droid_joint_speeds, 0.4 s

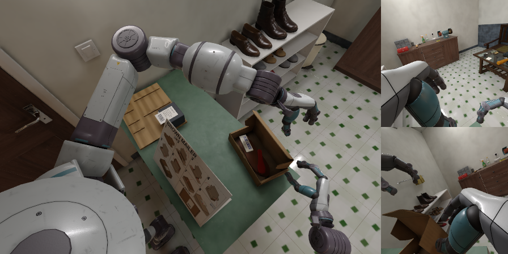R joints 62 60 -44 112 81 -15 46, 739 -153 974, 14 89 -43, 97 -4 23, 44, tips 21 26 153, 30 91 155, 5 92 154. L joints 139 36 -105 103 74 -43 73, 799 -45 1132, 3 -39 -92, -97 21 -13, 74, tips 22 -11 153, 30 -105 154, 6 -105 154. Torso joints 421. Base. Camera 306 -97 1735, 26 44 -86, 79 -61 -7

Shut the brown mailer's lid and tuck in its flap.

[0.35, 0.02, -0.15, -0.22, 0.45, -0.58, -0.47, 0.55, 0.001, -0.011, 0.000, 0.000, 0.011, 0.000, 0.000, 0.009, 0.000, 0.00, 0.04, 0.01, 0.08, -0.03, 0.02, -0.01, 0.38, 0.000, 0.000, 0.000, 0.000, 0.000, 0.000, 0.000, 0.000, 0.000, -0.001, 0.000, 0.000, 0.000]
